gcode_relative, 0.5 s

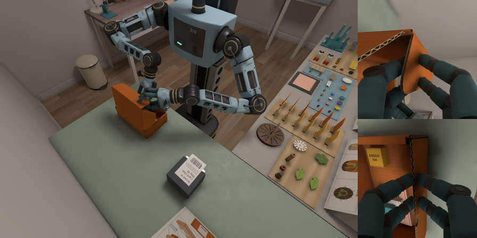R 402 -49 63, 37 0 -93, -93 1 -37, 0, tips 19 -8 130, 19 6 130, -19 6 129, -19 -7 131. L 495 61 204, 62 -75 -20, -4 -29 95, 0, tips 19 8 130, 19 -7 131, -19 -8 131, -19 8 131. Base. Camera 757 514 752, -44 -39 -81, -67 74 0

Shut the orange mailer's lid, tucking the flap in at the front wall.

T1 M100 (thumb) 0.0 1.0 -1.0
T1 M100 (middle) 0.0 1.0 0.0
T2 G91 G1 X2.5 Y0.8 Z17.2 A-7.0 B24.1 C-0.6 S0.0
T2 M100 (thumb) 0.0 -3.5 -2.4
T2 M100 (index) 0.0 6.6 -5.4
T2 M100 (middle) 0.0 7.5 -5.0
T2 M100 (ring) 0.0 -6.4 -4.2
